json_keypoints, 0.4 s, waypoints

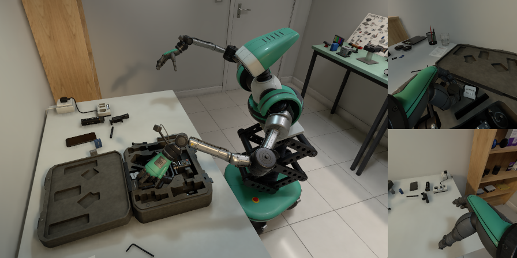R 613 -367 971, 19 57 -80, 94 -33 -1, 96, tips 15 -12 123, 21 106 124, 4 106 125, -13 107 122, -28 104 102. L 739 417 840, 47 -28 -84, -54 -84 -3, 25, tips 15 -28 124, 24 -67 125, 5 -69 125, -10 -42 56, -22 -42 51. Base. Camera 643 1182 1615, -11 -80 -58, -99 12 2
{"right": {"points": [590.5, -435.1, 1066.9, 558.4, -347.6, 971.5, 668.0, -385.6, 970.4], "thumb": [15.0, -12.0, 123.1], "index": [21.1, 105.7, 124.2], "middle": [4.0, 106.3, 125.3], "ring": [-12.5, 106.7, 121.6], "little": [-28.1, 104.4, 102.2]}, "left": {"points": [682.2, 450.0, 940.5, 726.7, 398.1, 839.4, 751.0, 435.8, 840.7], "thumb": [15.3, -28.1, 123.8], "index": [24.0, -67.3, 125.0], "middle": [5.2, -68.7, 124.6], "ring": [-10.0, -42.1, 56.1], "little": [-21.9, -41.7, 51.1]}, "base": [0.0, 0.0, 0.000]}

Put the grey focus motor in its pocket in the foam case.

{"right": {"points": [590.5, -435.1, 1066.8, 558.4, -347.7, 971.5, 668.0, -385.7, 970.3]}, "left": {"points": [682.0, 450.8, 938.1, 730.4, 405.0, 837.1, 746.9, 430.5, 838.0], "thumb": [18.5, -57.3, 112.2], "index": [21.6, -52.3, 120.1], "middle": [5.1, -53.5, 118.6], "ring": [-10.2, -42.3, 55.8], "little": [-21.3, -40.9, 51.7]}}
